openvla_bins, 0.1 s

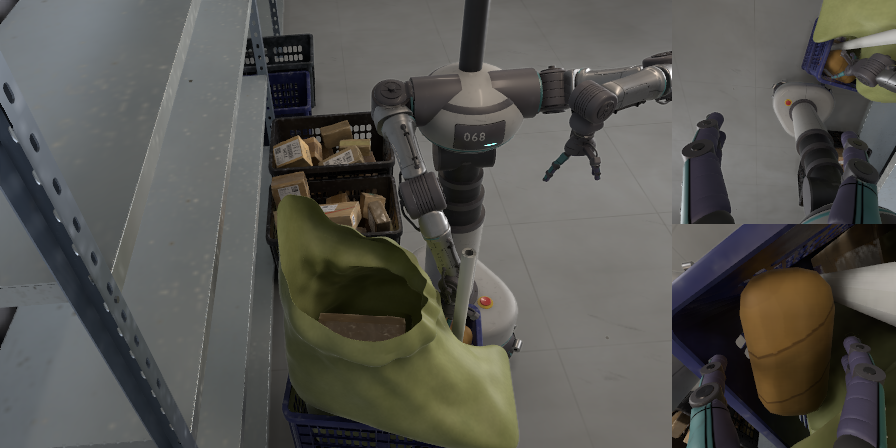R 278 248 1449, 6 71 70, -53 62 -58, 83, tips 0 -50 96, 8 49 97, -8 49 97. L 472 -97 1180, 6 71 70, -100 8 1, 83, tips 0 50 96, 8 -49 97, -8 -49 97. Camera 1718, -6 -71 -70

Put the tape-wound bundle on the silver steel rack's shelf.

128 132 132 128 128 128 255 128 128 128 128 128 128 128 128 128 128 128 128 128 128 128 255 128 128 128 128 128 128 128 128 128
